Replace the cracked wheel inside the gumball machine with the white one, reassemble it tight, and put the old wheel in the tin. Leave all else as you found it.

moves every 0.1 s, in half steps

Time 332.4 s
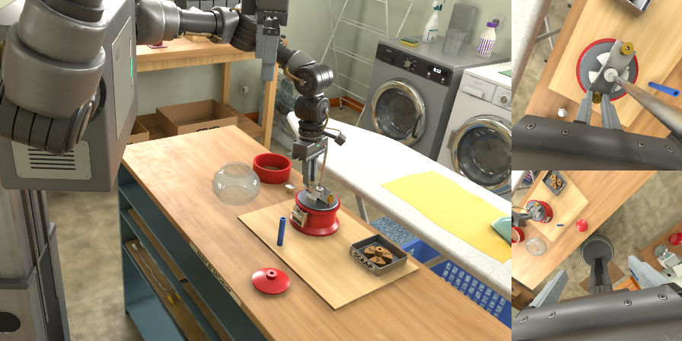C529 R507565453500600500508500400110e470481395 L551677553508599491430500429017e499581588

L500498500500610500500
L500498500500610500500
L500498500502610499500
L500498500502604499500e526476466
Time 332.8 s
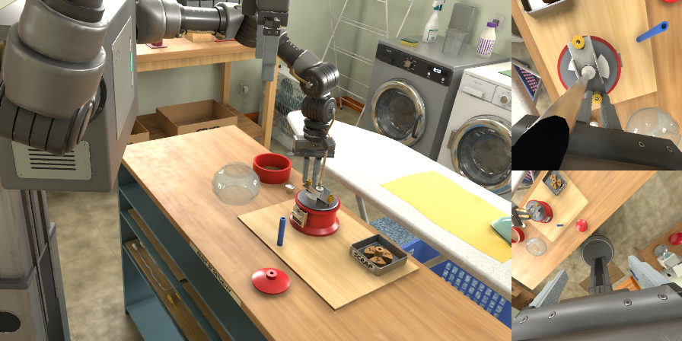C529 R507565453500600500508500400110e470481395 L551677553499599488400500503017e502576583

L500498500500566500500
hold
hold
hold
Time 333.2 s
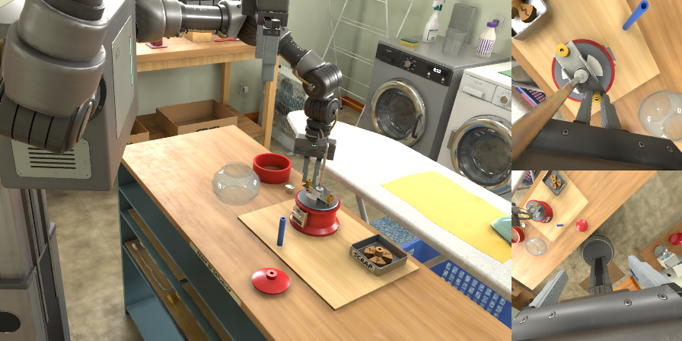C529 R507565453500600500508500400110e470481395 L551677553497599488402499522017e505574580

hold
hold
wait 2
L500498500500456500510
L500498500502410499505
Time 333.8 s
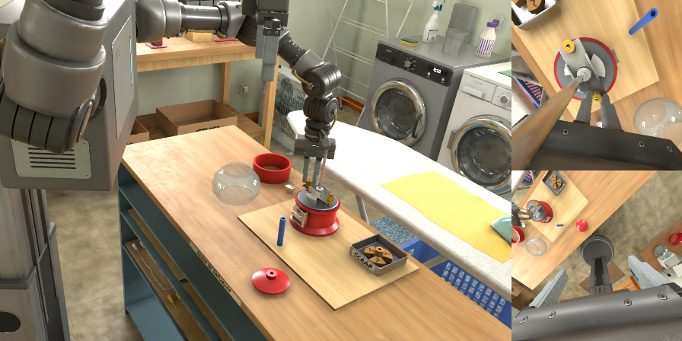C529 R507565452500600500508500400110e470481395 L551677553499599488400499500016e504575581

L500498500500390500500e477518532
L500498500500390500500
L499500498500388500500
L500500500500388500500
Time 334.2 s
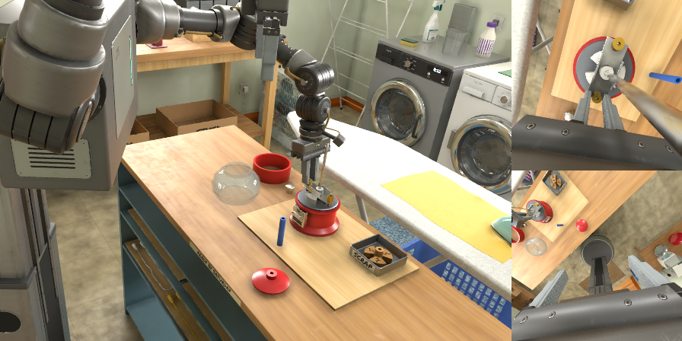C529 R507565453500600500508500400110e470481395 L551677553509599492432500426022e499579587

L500500500500390500500e494516505
L500500500500406500491
L500500500500480500500
L500500500500562500500
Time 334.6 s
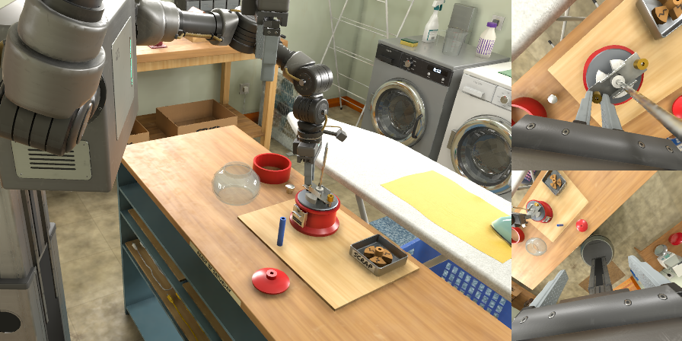C529 R507565452500600500508500400110e470481395 L551677553511599496463500407017e499582588

L500500500500602500500
L500500500500610500500e511478491
L500500500500612500500
L500500500500610500500
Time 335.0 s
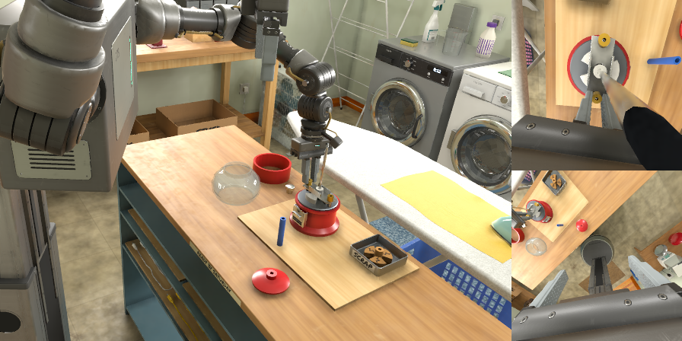C529 R507565453500600500508500400110e470481395 L551677553504599488407500463017e500578586

L500500500500612500500e523472468
L500500500500596500510
L500498500502518499504
L500498500502438499500
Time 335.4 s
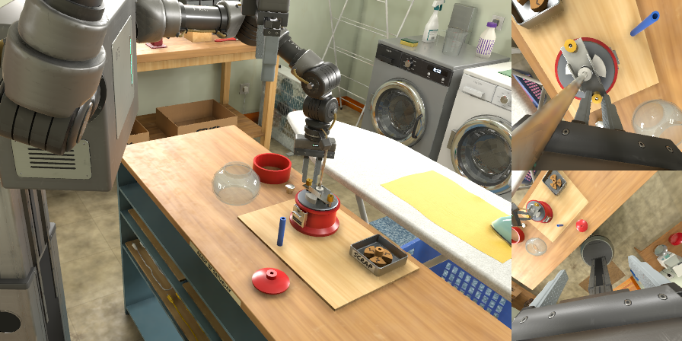C529 R508565452500600500508500400110e470481395 L551677553500599488400500499021e504575582

L500500500500398500500
L498500501500390500500
L500500500500388500500e482520519
L500500500500388500500
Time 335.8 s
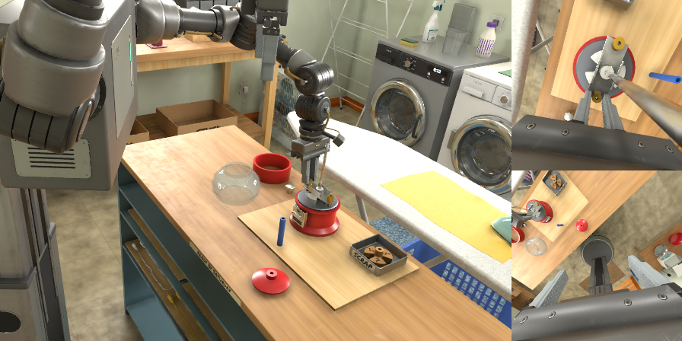C529 R507565453500600500508500400110e470481395 L551677553509599491432500427021e499580587

L502500499500392500500
L500500500500404500491
L500500500500480500500e502498499
L500500500500562500500
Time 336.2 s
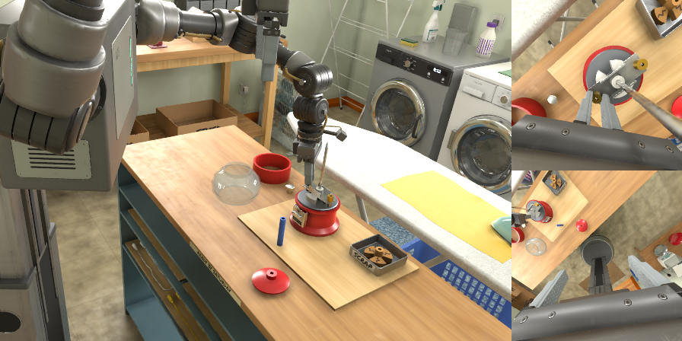C529 R507565453500600500508500400110e470481395 L551677553511599495463500407016e498582588

L500500500500602500500
L500500500500610500500
L500500500500612500500e513474484
L500500500502610499500
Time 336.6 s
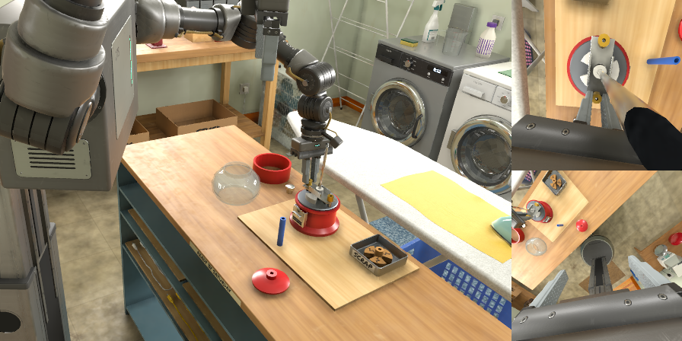C529 R507565453500600500508500400110e470481395 L551677553504599488407499463016e500578586

L500500500502610499500
L500500500502596499510
L501500502502520499505
L501500502500438500500e488508517
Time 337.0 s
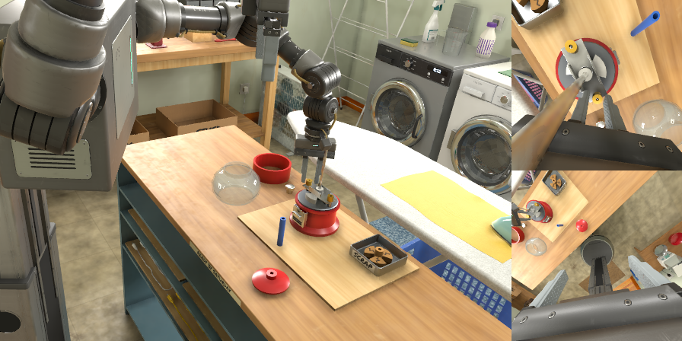C529 R508565452500600500508500400110e470481395 L551677553500599488400500499026e503575582

L498500501500396500500
L498498501500390500500
L498500501500388500500
L502500499500388500500e489520512
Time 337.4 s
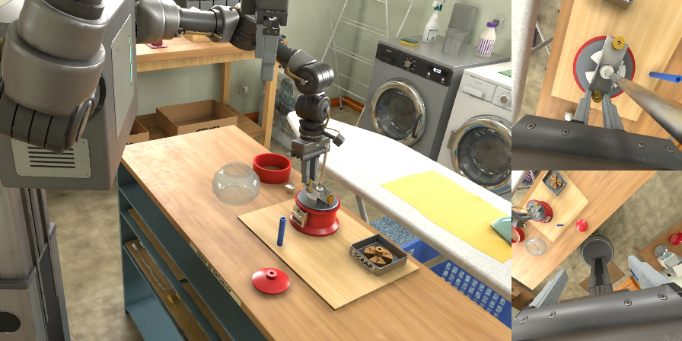C529 R507565453500600500508500400110e470481395 L551677553509599491432500427021e499580587

L500500497500390500500
L499500498500404500491
L500498500500480500500
L500500500500562500500e506484498
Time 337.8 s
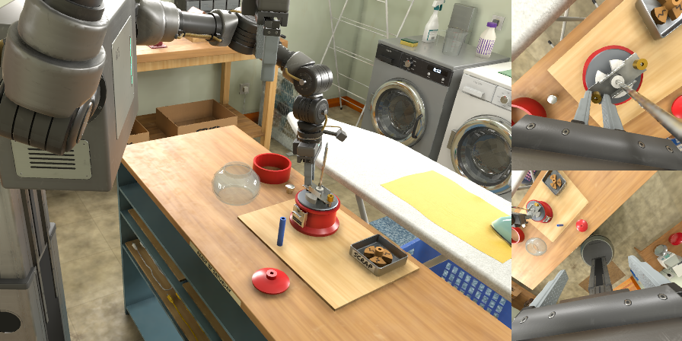C529 R507565452500600500508500400110e470481395 L551677553511599495463500407017e498583588

L501500502500602500500
L500500500500612500500
L500500500500612500500
L500500500502612499500
